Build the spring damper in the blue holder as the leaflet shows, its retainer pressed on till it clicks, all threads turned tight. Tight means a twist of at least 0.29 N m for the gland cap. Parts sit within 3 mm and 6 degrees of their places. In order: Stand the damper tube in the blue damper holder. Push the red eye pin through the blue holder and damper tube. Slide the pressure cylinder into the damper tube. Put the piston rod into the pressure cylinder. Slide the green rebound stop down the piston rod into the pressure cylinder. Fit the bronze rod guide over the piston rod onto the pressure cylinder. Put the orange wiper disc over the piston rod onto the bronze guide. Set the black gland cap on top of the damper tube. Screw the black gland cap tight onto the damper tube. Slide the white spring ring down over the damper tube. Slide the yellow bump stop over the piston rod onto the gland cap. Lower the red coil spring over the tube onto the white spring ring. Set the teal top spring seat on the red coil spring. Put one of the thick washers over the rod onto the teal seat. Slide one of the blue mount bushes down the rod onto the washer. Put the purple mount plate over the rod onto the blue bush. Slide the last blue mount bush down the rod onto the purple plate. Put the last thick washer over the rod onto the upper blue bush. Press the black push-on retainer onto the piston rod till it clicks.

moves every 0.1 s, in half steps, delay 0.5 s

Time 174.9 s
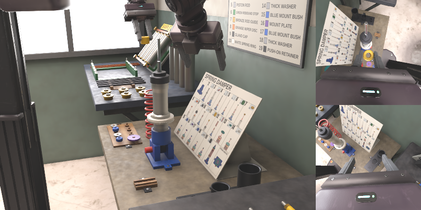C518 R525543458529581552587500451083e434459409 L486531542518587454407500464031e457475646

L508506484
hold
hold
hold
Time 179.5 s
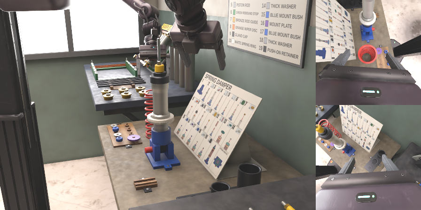C518 R525543459529581551587500451083e434459410 L490581583501579439400500498110e436482657

hold
hold
L498516492
L498532484
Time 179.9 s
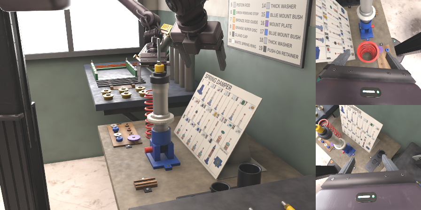C518 R525543458529581552587500451083e434459409 L490585583500579439400500500110e437484656

L496544484
L498546488
L496542492
L498530496
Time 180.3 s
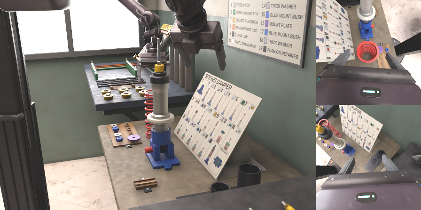C518 R526543459529581552587500451083e434459409 L491585583500579439400500500110e438485656

L498516500
hold
hold
L498498500498500500463
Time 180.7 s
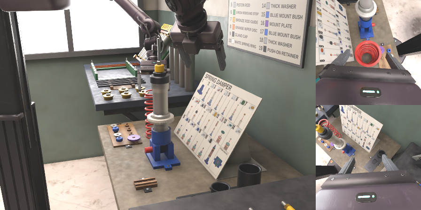C518 R526543458529581552587500451083e434459409 L490595580499579439400500500110e441490652

hold
hold
hold
hold
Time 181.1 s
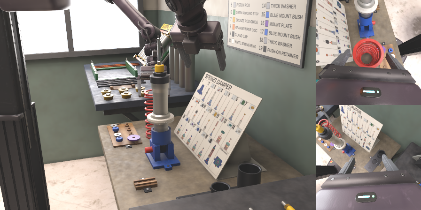C518 R525543459529581552587500451083e434459409 L490599579500579439400500500110e442492651

hold
hold
hold
hold
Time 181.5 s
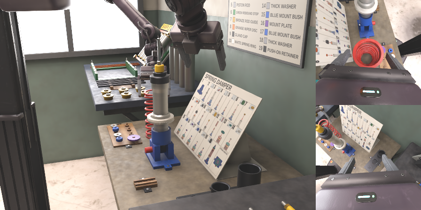C518 R526543459529581552587500451083e434459409 L490599579500579438400500500100e442492651

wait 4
L496498500
hold
hold
hold
L496476500
L496454500
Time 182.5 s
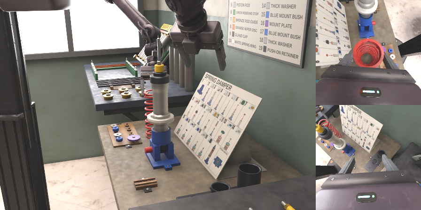C518 R526543459529581552587500451083e434459409 L490599579500579438400500500084e442492651

L504430498500498498500
L500416496
L500404488498496498500
L503398478498494498500
L503396472498494500500
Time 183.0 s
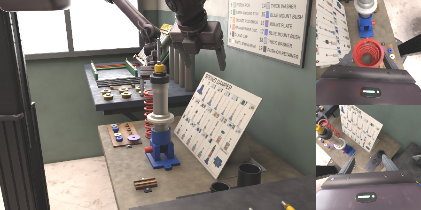C518 R526543459529581552587500451083e434459409 L490596579499579439400499500084e441489653

L503396472498496500500
L503396472498496498500
L503396472500494498500
L501396472500494498500
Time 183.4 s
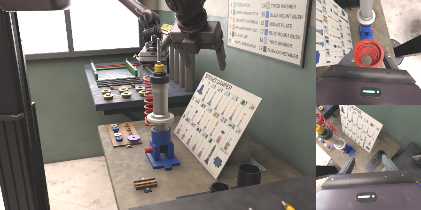C518 R526543459529581552587500451083e434459409 L490578577501579439400500497084e436481658

L501396474498494498500e506472502
L501396474498494498500e510472500
L501398474e516476496
L503398472498496498500
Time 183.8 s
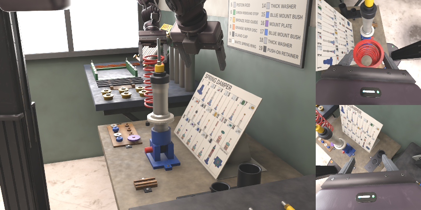C518 R526543459529581552587500451083e434459409 L491555571504579439400499494084e434475660

L503398472498494498500
L501396474500494498500
L501396474500494498500
L501396472498496498500
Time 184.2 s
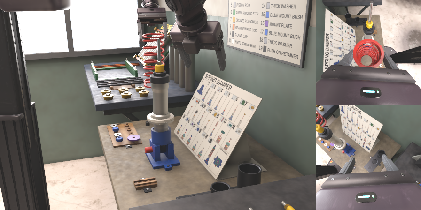C518 R525543459529581552587500451083e434459409 L492533565506579439401500489084e435469661

L501398472498496498500
L503400466500494498500
L505406456500494498500e553460463
L506428436498494500500e557460455
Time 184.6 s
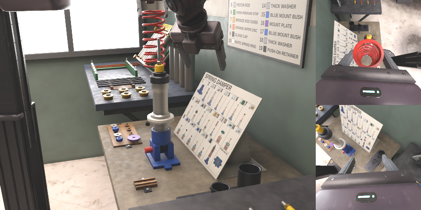C518 R526543459529581552587500451083e434459409 L492511559509579440401500485084e440464658

L506452418498492500500e557454445
L506478412500494498500e555460441
L506496418498494498500e551482441
L503506438e539496455
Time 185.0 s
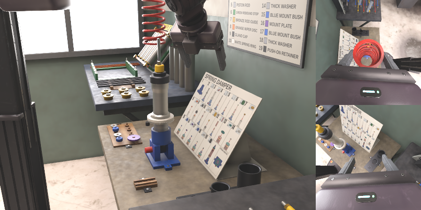C518 R526543459529581552587500451083e434459409 L493489551512579440402500481084e450457652

L501504460498498500500
L498500486
hold
L496496506
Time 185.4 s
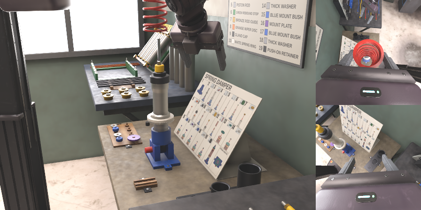C518 R526543458529581552587500451083e434459409 L495482533515579441403500476084e462449640

hold
hold
hold
hold
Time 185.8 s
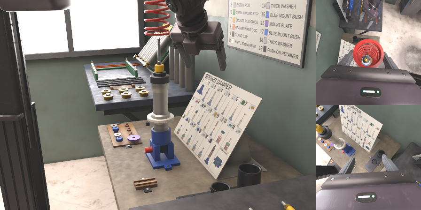C518 R526543458529580552587500451083e434459409 L496484525515579441403500474084e465449635

hold
hold
hold
hold
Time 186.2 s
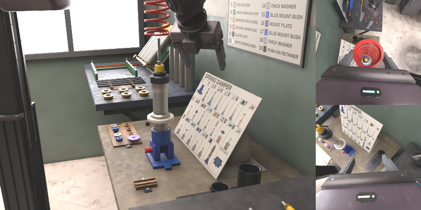C518 R526543458529580552587500451083e434459409 L496484525515579441403500474084e466449635

L496494504
L496494506
hold
hold
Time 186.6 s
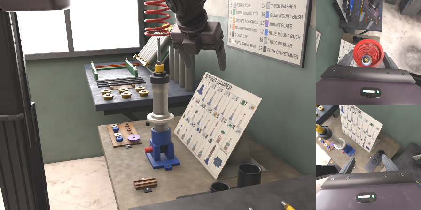C518 R526543458529581552587500451083e434459409 L496484525515579441403500474084e466449635

hold
L496514504492500496500
L496538502488500496500
L496566504490500498500
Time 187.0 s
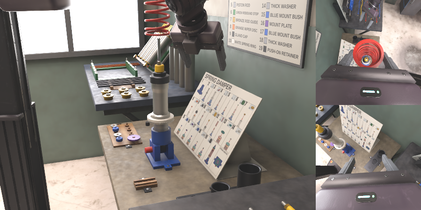C518 R526543458529580552587500451083e434459409 L496484525515579441403500474084e465449635

L498582504
L496592504
L496590502
L494576502
L494556504
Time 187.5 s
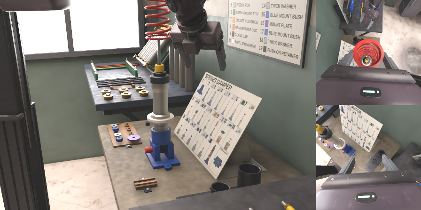C518 R525543458529580552587500451083e434459409 L496490525517575437403500474084e463456639

L494542506e498512500
L496538506e500512496
L496556506e500526494
L496590506e500538492
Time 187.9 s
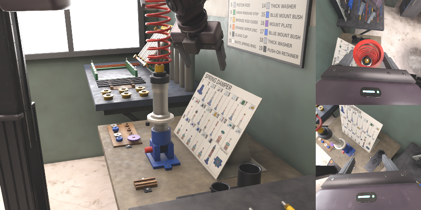C518 R526543458529581552587500451083e434459409 L496511525517575436403501474084e462467641

L494612504e498546492
L500620502e500546488
L494610500504502506500
L498578496
